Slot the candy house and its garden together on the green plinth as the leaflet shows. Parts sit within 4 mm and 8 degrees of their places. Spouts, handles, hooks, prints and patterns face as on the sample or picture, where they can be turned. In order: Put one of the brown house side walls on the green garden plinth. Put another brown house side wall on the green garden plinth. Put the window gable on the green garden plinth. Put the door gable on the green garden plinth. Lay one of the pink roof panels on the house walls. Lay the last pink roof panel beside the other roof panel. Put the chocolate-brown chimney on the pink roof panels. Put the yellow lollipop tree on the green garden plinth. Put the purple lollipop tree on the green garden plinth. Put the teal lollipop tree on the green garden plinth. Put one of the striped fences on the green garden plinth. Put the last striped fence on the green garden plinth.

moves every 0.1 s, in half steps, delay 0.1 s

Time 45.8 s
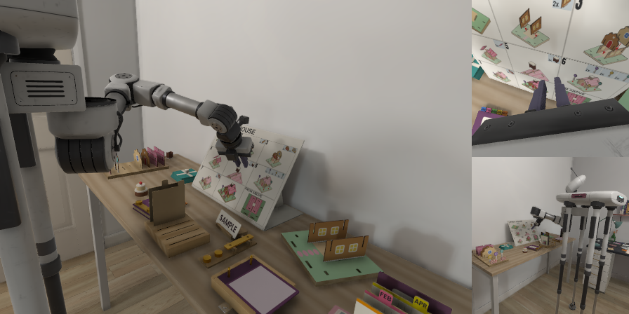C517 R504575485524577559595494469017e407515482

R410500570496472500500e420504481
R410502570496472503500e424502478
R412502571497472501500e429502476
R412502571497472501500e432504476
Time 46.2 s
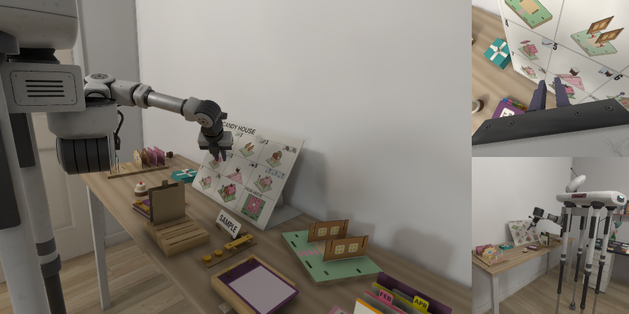C517 R484575500511579560599494489017e389516477

R410504570497472501500
R409504567497472501500
R410504570497472501500
R410506570497474501500
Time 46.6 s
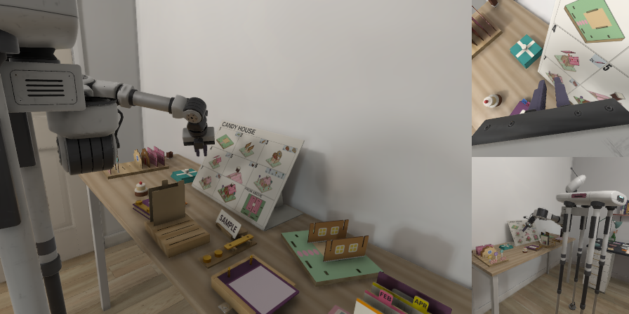C517 R464576515499581559599494510017e377517471

R411506568497474501500
R411506568497474501500e461514479
R411508568497476501500
R411508568497476501500
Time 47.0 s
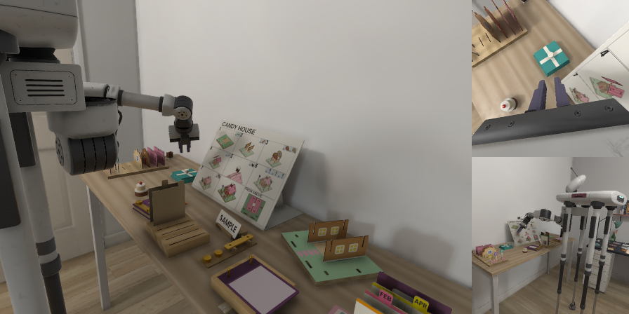C517 R445578530488582556596495529017e368519466

R411508568497476501500
R411510568497476501500
R412510566497478501500
R414510567497478501500
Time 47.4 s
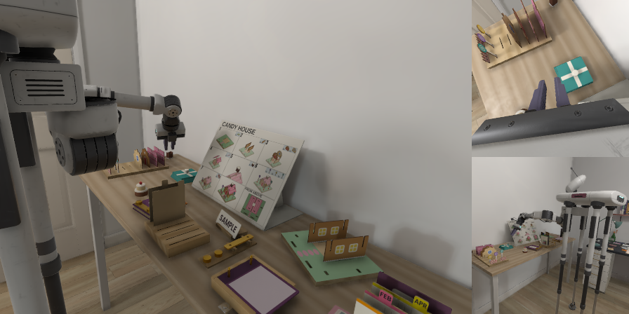C517 R425580544478583551589496545017e365521464

R413510569497478501500e496520503
R413514569497480501500
R414514567498482499500
R416514568500488500500
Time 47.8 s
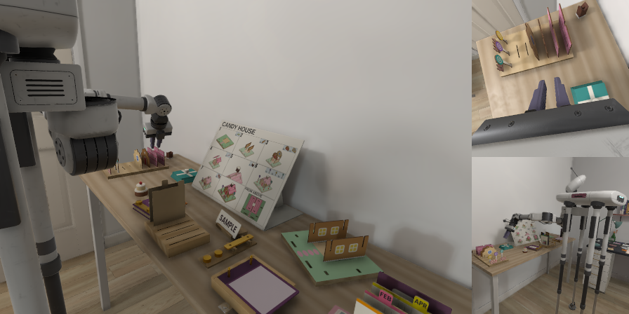C517 R406582558471585545581497559017e364525465

R418514567
R424516565
R431518560500500500500
R444520551
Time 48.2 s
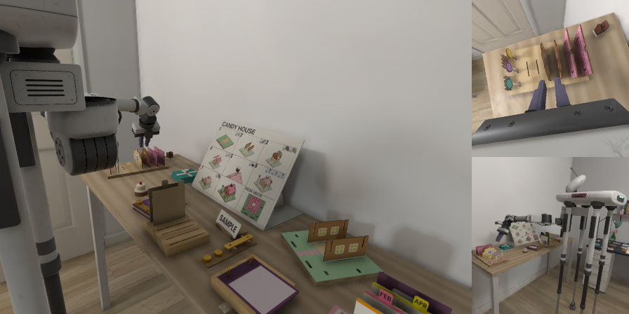C517 R388585572470585543579497561017e366529467

R458520540
R476520526502500501500
R488518514
R499512506
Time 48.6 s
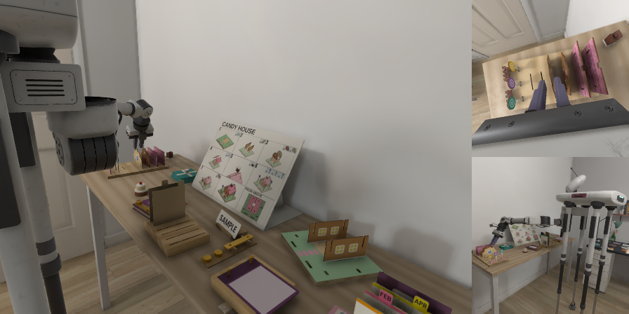C517 R382590578469585544579498561017e368533469

hold
hold
R500498500
hold
hold
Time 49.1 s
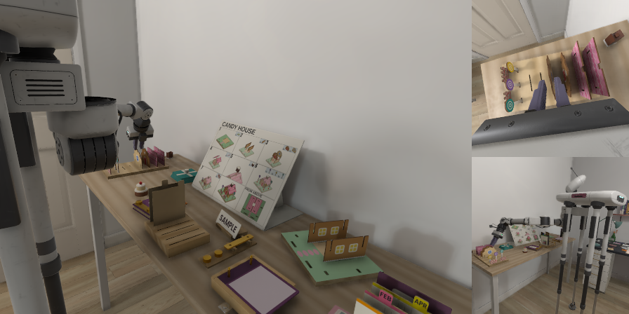C517 R382590578469584544579497561017e368533469

R493518510
R486536520
R484544523
R486536520
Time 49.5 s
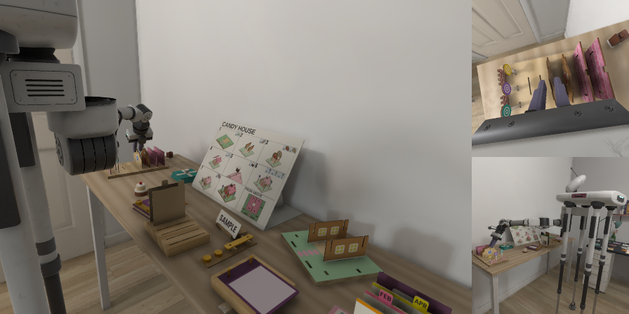C517 R379596582469585544579497561017e370537471

R492520512
hold
hold
hold
R500500500500500500483
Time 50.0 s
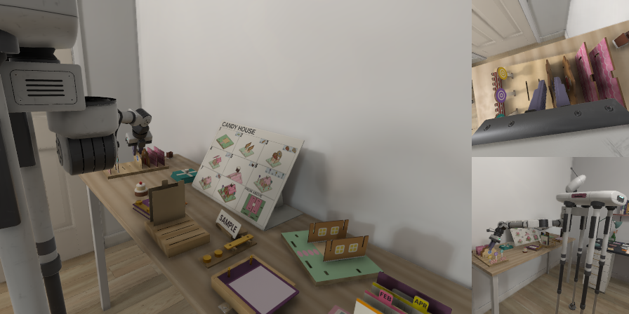C517 R378599583469584544579497561017e371538472

hold
hold
hold
hold
hold
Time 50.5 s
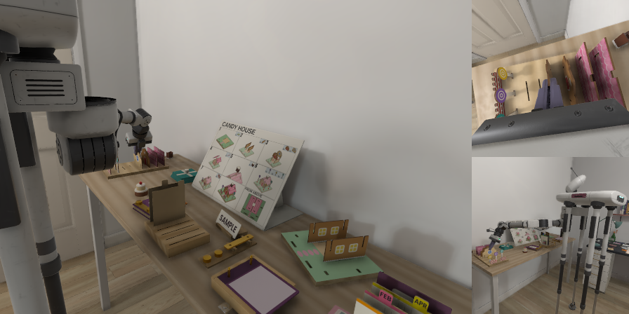C517 R378599583470584544580497560002e371538472

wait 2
R500476500
R504456495
R526454470500502500500e480476486
R550468444500506500500
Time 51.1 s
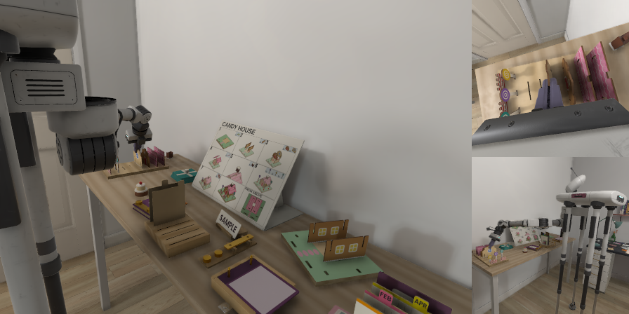C517 R380593582469584544580497560002e369535470

R563478431500508500500
R570482425500506500500
R574486422500504500500
R573486420498504499500
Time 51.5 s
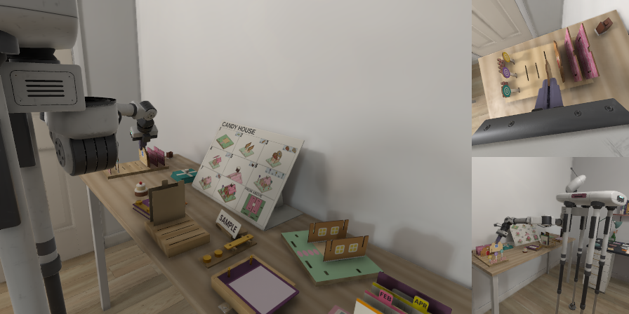C517 R394588567471584546582497556002e363528464

R573488420498506499500e487482485
R573490420e492486489
R574490422499504502500e500482496
R575490423499504502500e504480500
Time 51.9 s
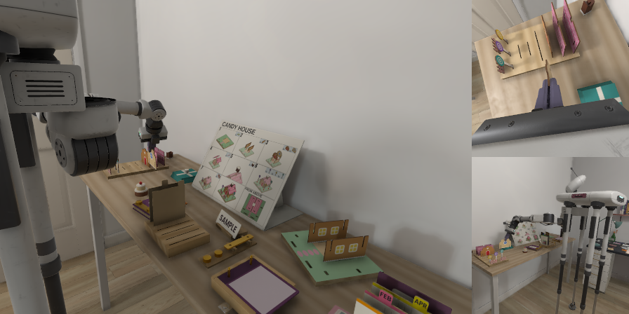C517 R409586550473584547584497554002e361524462

R575490423498504499500e509484504
R574490422498504499500e513488509
R576492422498504499500
R576492422500504500500
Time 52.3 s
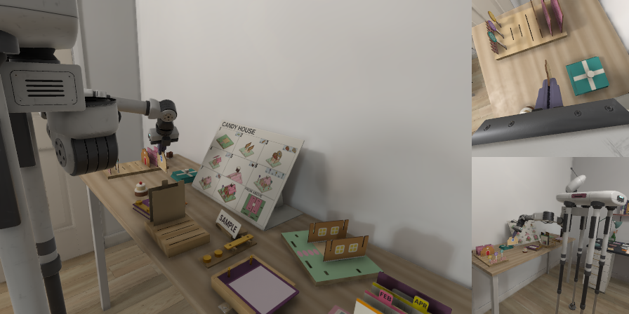C517 R426583534474584547586498551002e364521464

R575492423500504500500
R575490425500504500500
R575492425497504501500
R575492425497504501500e553494533
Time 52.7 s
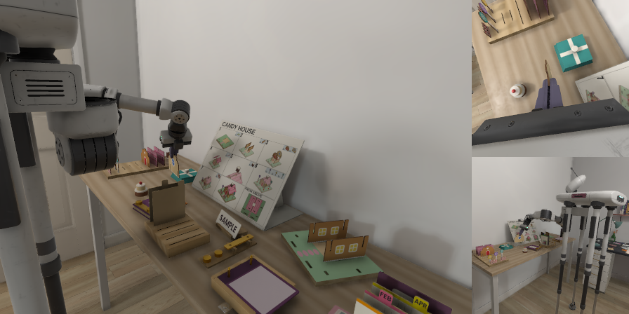C517 R442582517475584548588498548002e372518469

R575492425500504500500e555498534
R575492425500504500500
R575494425500504500500
R576494426498504499500
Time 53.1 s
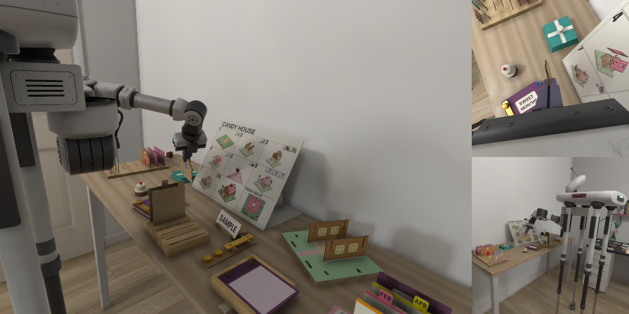C517 R459580501477584549589498546002e386516476

R578494427497504501500
R578492427499504502500e595498529
R578494427500504500500e601494521
R577494429500504500500e605464504
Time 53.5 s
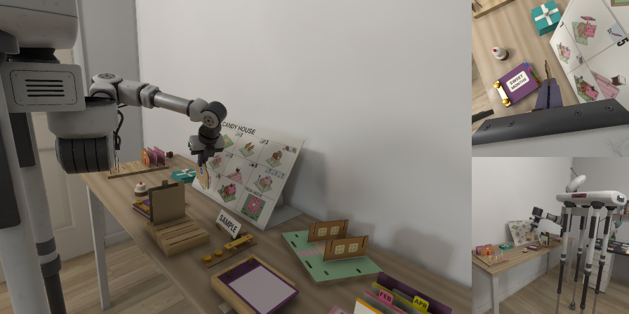C517 R476578486478584549590499543002e407515482

R577494429500504500500e606462496
R580494428498504499500
R579494430498504499500
R578494431500504500500
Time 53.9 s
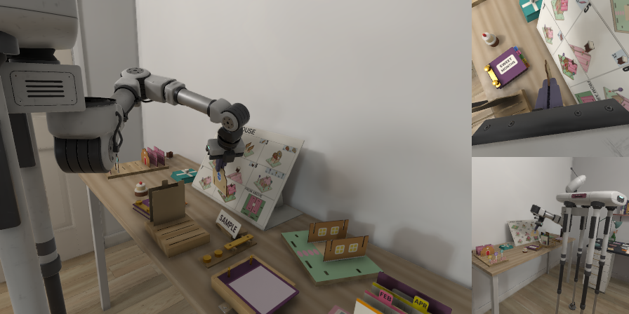C517 R493577470479584550591499540002e430510481

R581494430500504500500
R583494431500506500500
R582496433
R582496433500504500500
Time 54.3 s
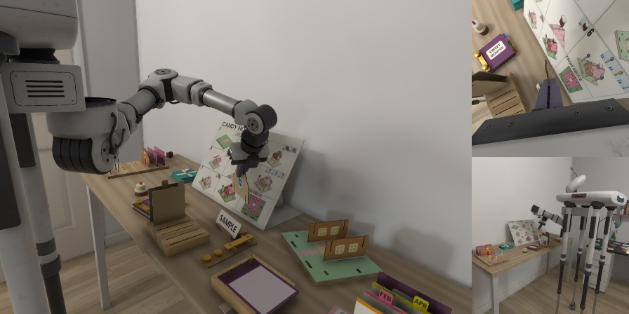C517 R511576456481584551593499537002e453510475

R584496434498504499500
R585496435498506499500
R584496437500506500500e583490440
R585496439500506500500e580488432
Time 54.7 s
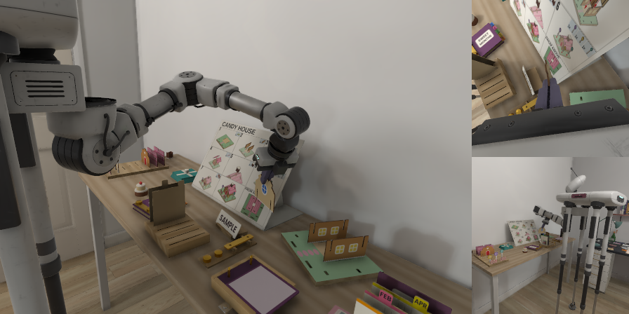C517 R530575442482584551594499534002e473511464

R589496441500504500500
R592498445500504500500
R593500447500506500500
R594500453500506500500
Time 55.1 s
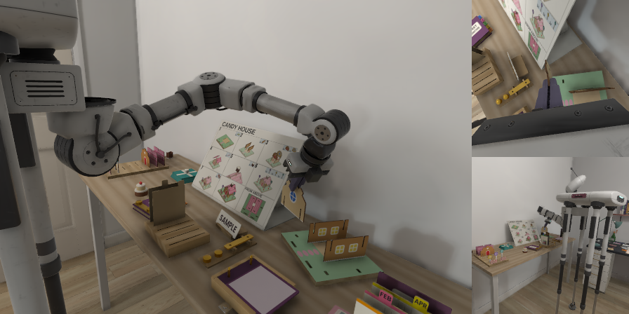C517 R549574429483584551595500532002e489513449

R598500459499506497500
R601502467499506497500
R600506482501506498500
R595508497500506500500
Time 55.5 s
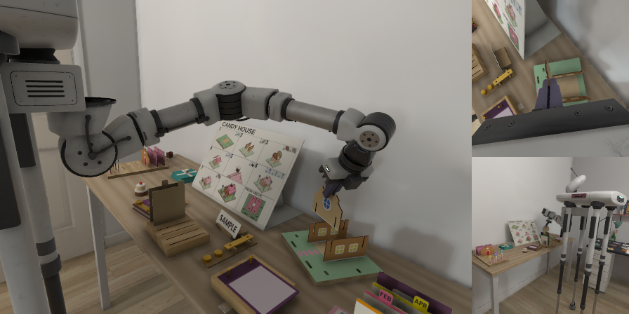C517 R571574421485585551596500528002e502519431

R581510517500506500500
R561510530
R536516527
R515520514501502498500
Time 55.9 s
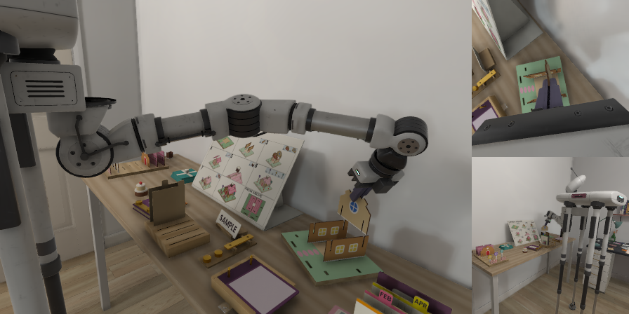C517 R586576424486585551597500525002e508525418

R505516509
R500508504
R499504502
hold
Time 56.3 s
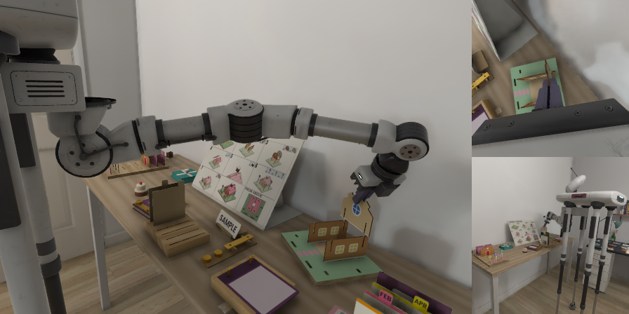C517 R587579425487585552597500524002e508527419

hold
hold
R500502500500504500500
R500504500500508500500
R502506501
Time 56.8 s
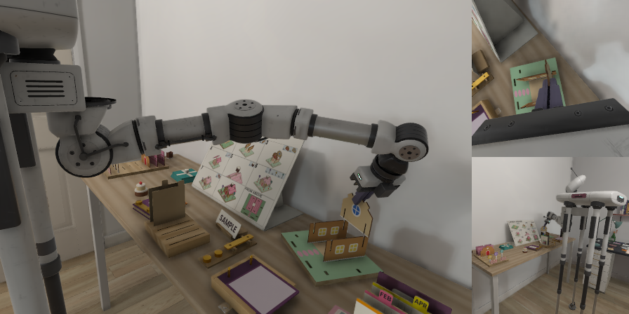C517 R587579425488585552597500523002e507526420

R502506501
R500510500
R500516500
R500530500
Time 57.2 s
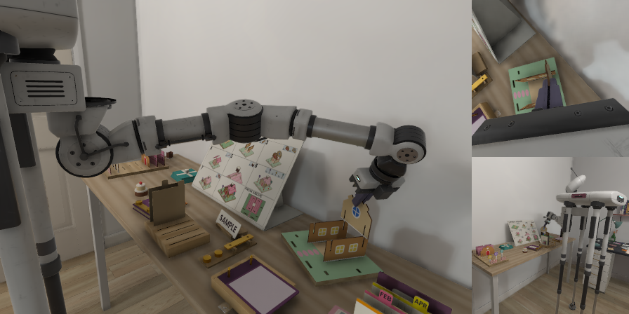C517 R587581426489585552598500521002e508527420

R501542498
R499544497498500499500
R500540500
R500528500
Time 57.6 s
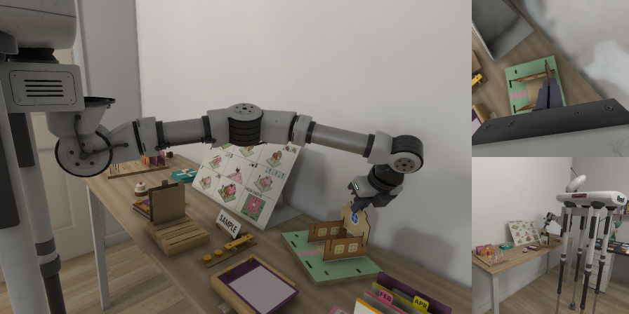C517 R587587426490584553598499521002e508530421

R501520498
hold
hold
hold
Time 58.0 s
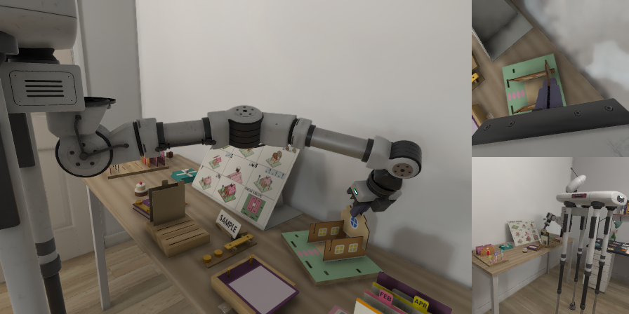C517 R587588426490584552598499521002e508531421

R501512498
R501514498
R502514501
R501512503
hold
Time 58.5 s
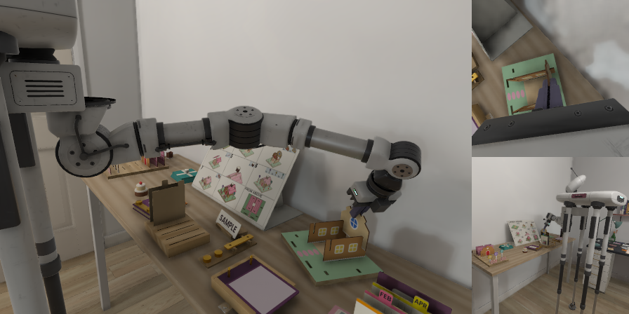C517 R587589426490585552598499521002e508531421

R500512500
hold
R501512498
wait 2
R501516498502500501500
R499520497
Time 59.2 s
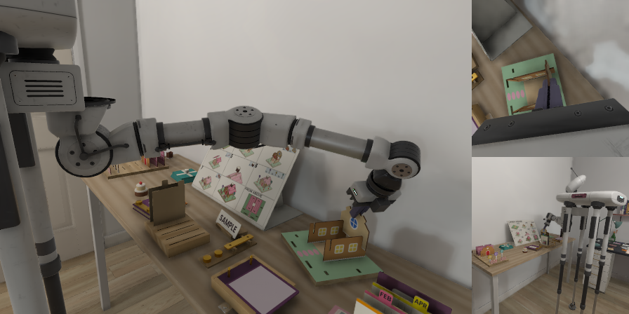C517 R587589426490585552598499521002e508531421

R501524498
R501520498
R501516498
hold
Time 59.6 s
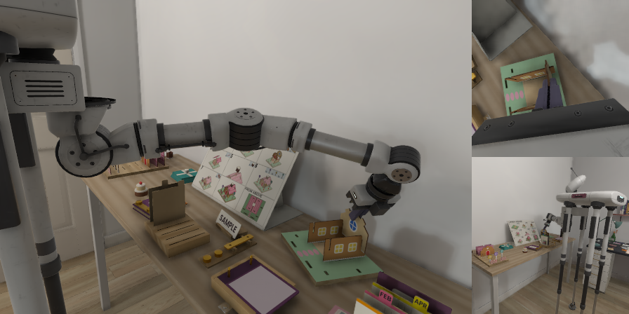C517 R587591426489584553598499521002e508532421

hold
R502518496
R502526496
R500532496500502500500
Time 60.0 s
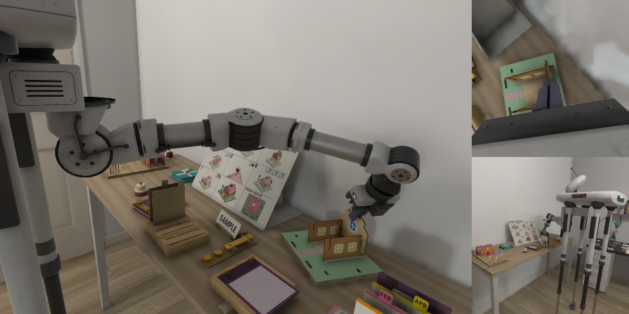C517 R587591426490584552598499522002e508533421

R500538496
R501532498497500501500
R501524503
R501524503
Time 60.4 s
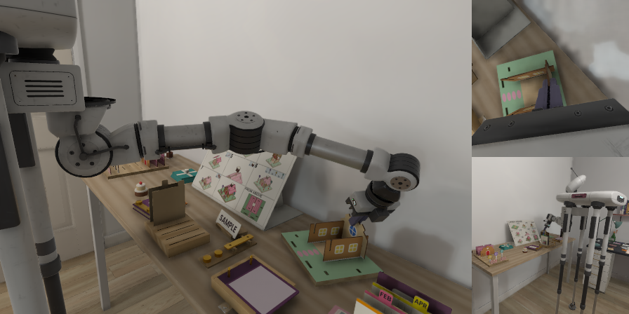C517 R587595425490584554598499521002e509534420

R501526503
hold
hold
R499518502
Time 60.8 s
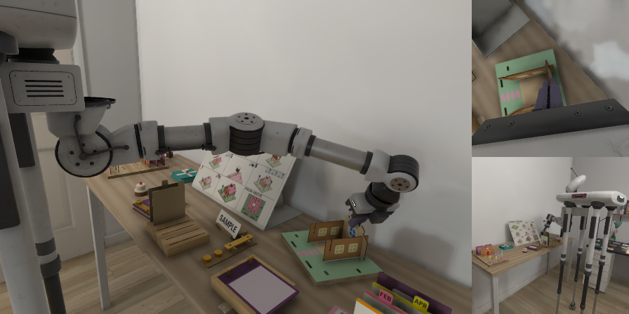C517 R587596425489584552598499522002e509535420

R502522501498502499500
hold
hold
R502514501497502501515
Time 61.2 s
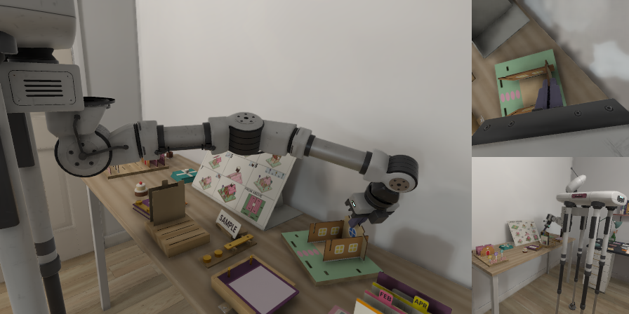C517 R587596425490584553598499521002e508535420

R502506501
R500504500
hold
hold
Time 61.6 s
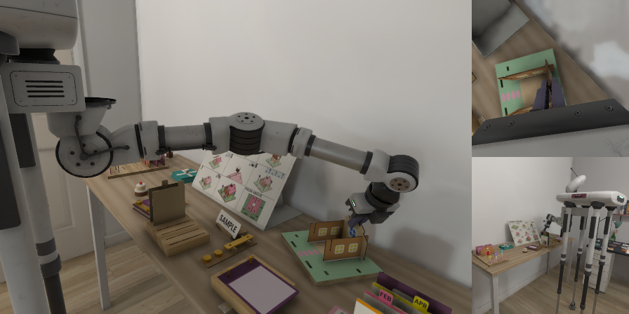C517 R587597425490585552598499520017e508535421

hold
hold
hold
hold
R502472496
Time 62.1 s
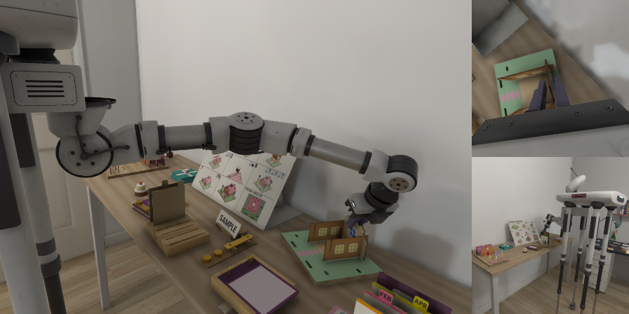C517 R587597425490585552598499520017e508535421

R499444493
R486422502500496500500
R470418521500494500500
R448426542500494500500
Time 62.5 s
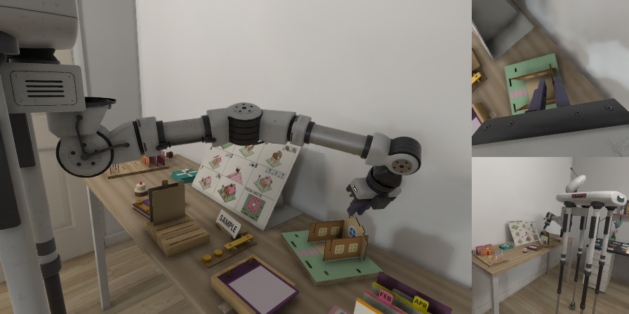C517 R584582426489585552597499522017e506526425

R432440556500494500500
R423452562500494500500
R419462565499494502500
R417470569499492502500
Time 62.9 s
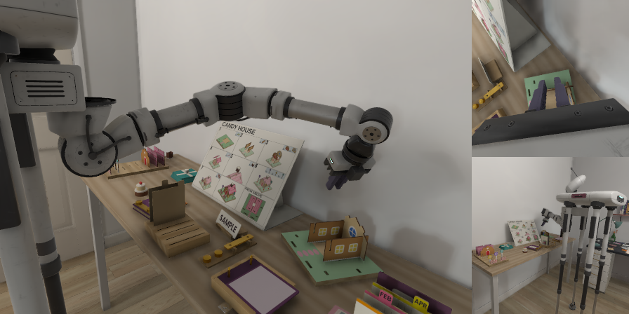C517 R568571439487585551597499526017e494514444

R417476570499492502500
R417482570499494502500
R415484570500494500500
R415486570500494500500
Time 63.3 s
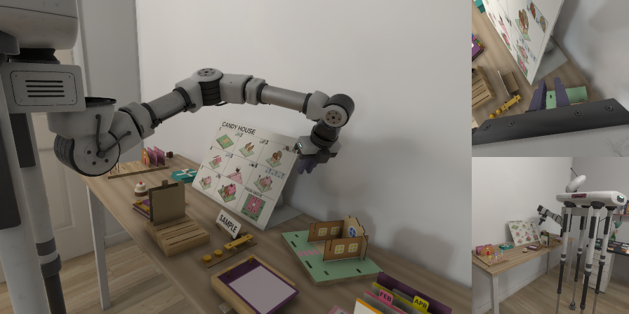C517 R550566454485585551595499530017e477507459

R417488570499494502500
R416490572499494502500
R417492570e412486544
R415492570500496500500e412490539
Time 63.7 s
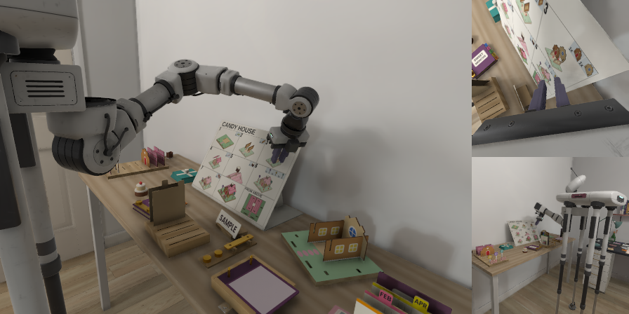C517 R531564469483585550594499534017e458503470

R417494570500494500500
R416496572501494503500
R417498570501494503500e411508528
R417498570500494500500e407524530
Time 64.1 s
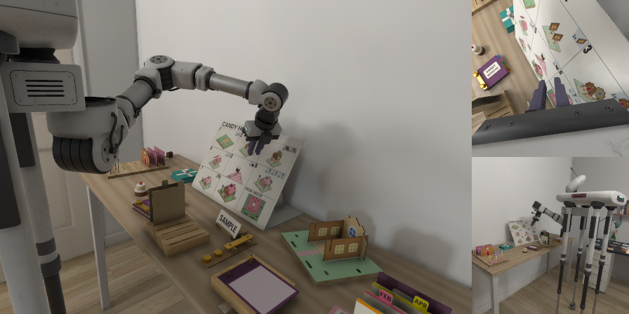C517 R513563484480585550593499537017e438502476

R416500572500496500500e404518522
R416500572500496500500e408506511
R415502570500494500500
R415502570500494500500
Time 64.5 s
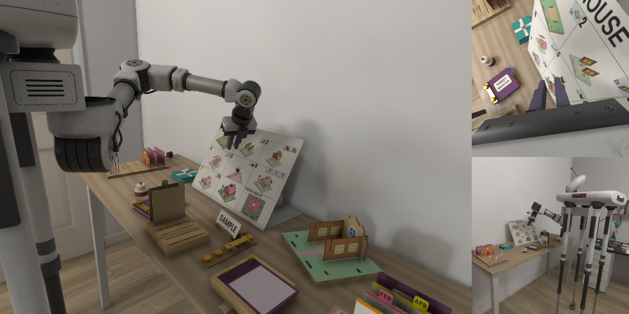C517 R494563499479585549591499541017e418504479

R417504570501496503500
R417504570501496503500
R417504570500494500500
R416506572500494500500
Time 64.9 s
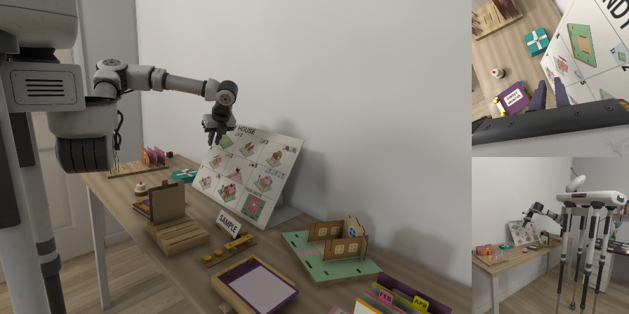C517 R475564514477585548590500544017e400505477

R417508570500496500500
R417508570500496500500e436534491
R417508570500494500500e437552496
R417510570502494501500e446540492
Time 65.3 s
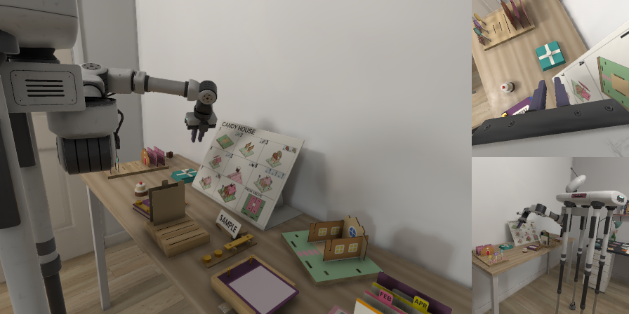C517 R457566529475585546588500547017e386511475

R417512570502496501500
R417512570502496501500
R417512570500494500500
R417514570500494500500
